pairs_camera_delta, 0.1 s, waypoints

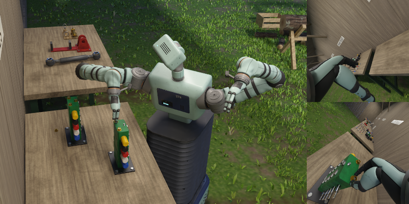R -174 82 1674, -5 86 50, 8 50 -86, 8, tips 13 26 104, 13 54 106, 6 38 58. L 314 25 1478, -18 96 22, 42 -13 90, 81, tips 13 11 103, 20 -88 105, 5 -90 105. Base. Camera 1157, 4 -86 -51

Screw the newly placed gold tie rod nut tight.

R: position x=+0 y=+0 z=+0 grip=+1 thumb thumb_x=-7 thumb_y=+1 thumb_z=+0 index index_x=+6 index_y=-1 index_z=+0 middle middle_x=+0 middle_y=+0 middle_z=-1 | L: position x=-1 y=+0 z=+0 rotation rx=+0.1 ry=-0.4 rz=+0.4 thumb thumb_x=+0 thumb_y=+0 thumb_z=+0 index index_x=+0 index_y=-2 index_z=-1 middle middle_x=+0 middle_y=+0 middle_z=+0 | base forward=+0 left=-1 turn_left=+0.1
